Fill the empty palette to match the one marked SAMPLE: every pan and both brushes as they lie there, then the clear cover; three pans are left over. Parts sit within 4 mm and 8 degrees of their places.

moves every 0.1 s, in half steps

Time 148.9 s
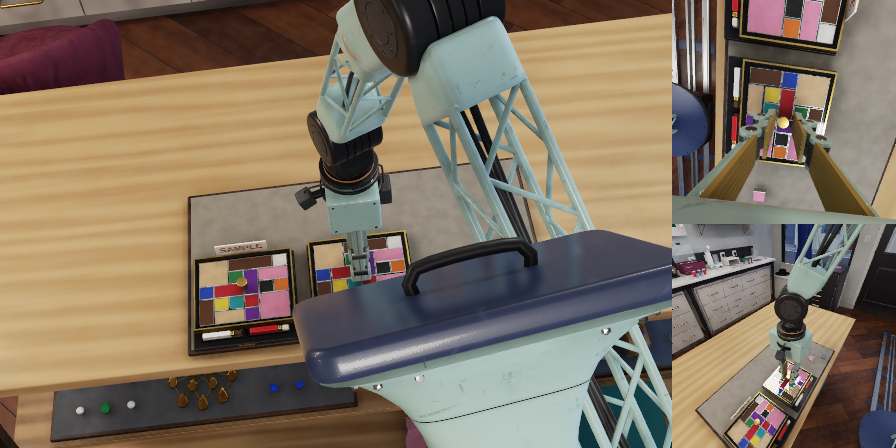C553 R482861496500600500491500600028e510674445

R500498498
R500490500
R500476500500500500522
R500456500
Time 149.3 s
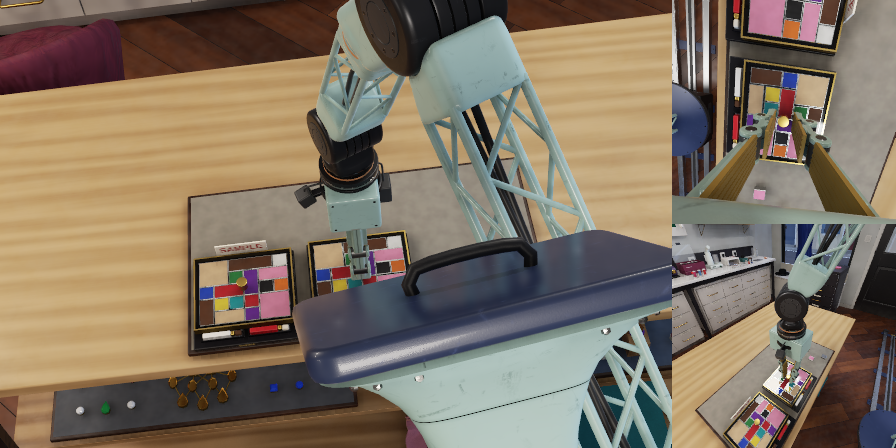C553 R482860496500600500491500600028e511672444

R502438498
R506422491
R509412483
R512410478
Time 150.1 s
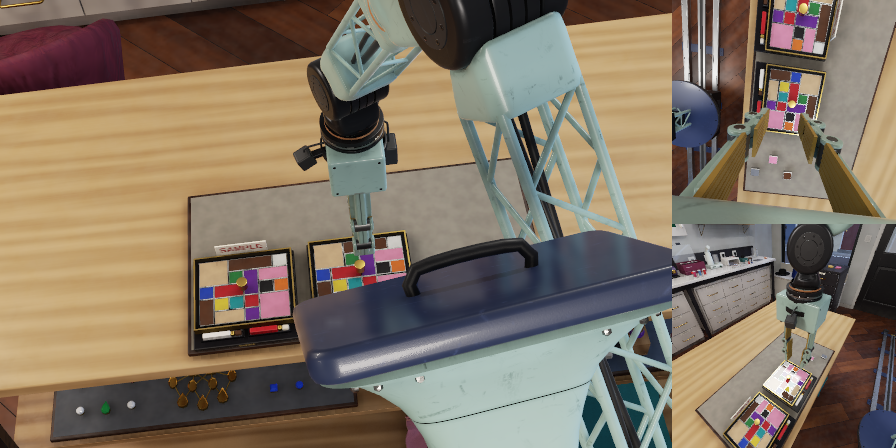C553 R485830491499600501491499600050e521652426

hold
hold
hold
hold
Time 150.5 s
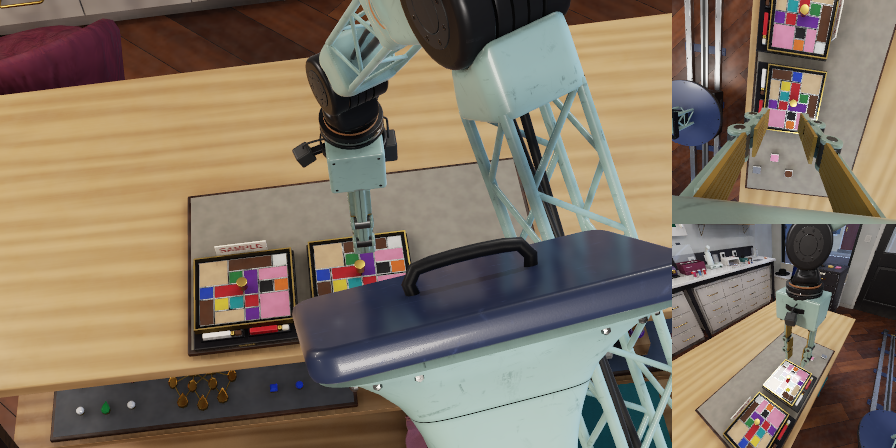C553 R485829490500600500491500600050e521652425

hold
hold
hold
hold
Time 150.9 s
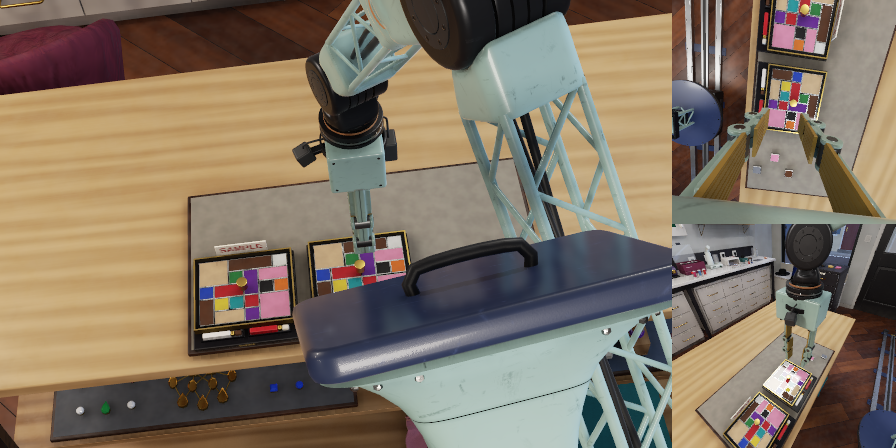C553 R485829490500600500491500600050e521652425

hold
hold
hold
hold
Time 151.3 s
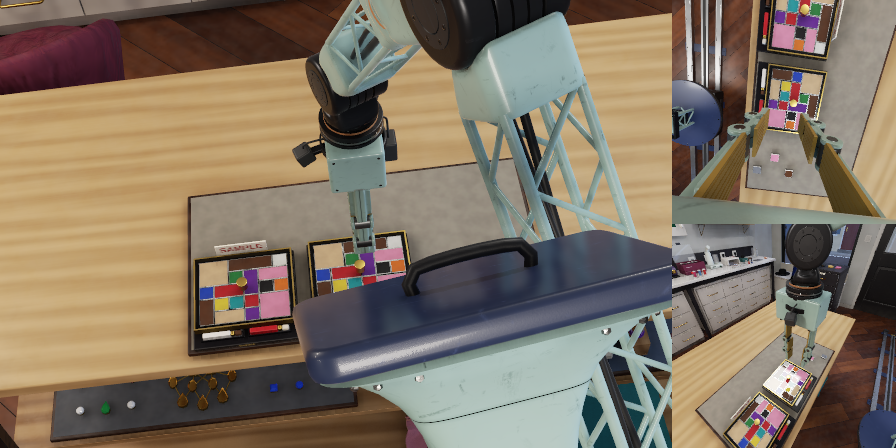C553 R485829490500600500491500600050e521652425

done
